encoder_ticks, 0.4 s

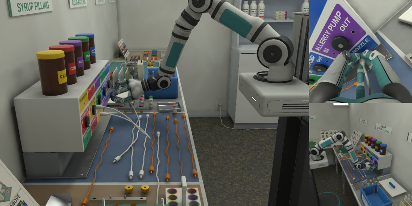R joints 29 52 106 -38 -55 -156, 726 -227 922, 96 5 -28, -29 16 -94, 9, tips 0 -8 144, 11 -3 146, 9 13 145, -8 12 146, -10 -2 145. Torso joints 697. Base. Camera 496 1192 1375, 2 -94 -33, -100 -2 -2
2379,2636,3256,1614,1420,273,9,0,-8,144,11,-3,146,9,13,145,-8,12,146,-10,-2,145,697,0,0,2048

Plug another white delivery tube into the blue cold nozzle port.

2373,2642,3238,1617,1430,278,16,0,10,132,-18,6,123,-9,-11,125,10,-13,124,17,6,123,697,0,0,2048
